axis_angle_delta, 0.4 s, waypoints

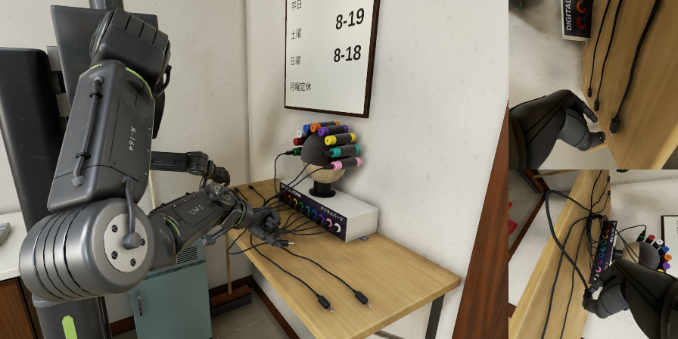R 357 -194 82, 58 -47 -67, 62 78 0, 2, tips 13 28 104, 14 48 105, 5 37 55, -8 33 50, -18 34 45. L 397 324 44, 8 68 -73, -99 11 0, 10, tips 13 -24 104, 13 -55 105, 6 -36 62, -8 -34 56, -17 -33 50. Base. Camera 43 -704 444, 43 86 -29, 89 -45 -2

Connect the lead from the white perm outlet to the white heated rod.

right position: 4.4 4.3 8.0; rotation: 0.05 0.10 0.99 18.3; gripper: 0.0; thumb: 0.1 1.1 -0.4; index: 0.2 -1.1 -0.4; middle: 0.0 0.0 -0.2; ring: 0.0 0.1 -0.2; little: 0.0 0.1 -0.2
left position: 0.0 0.0 0.0; gripper: 0.9; thumb: 0.0 0.0 0.0; index: 0.1 0.1 -0.1; middle: 0.0 0.0 0.0; ring: 0.0 0.0 -0.1; little: 0.0 0.0 0.0
base: 0.0 0.0 0.0
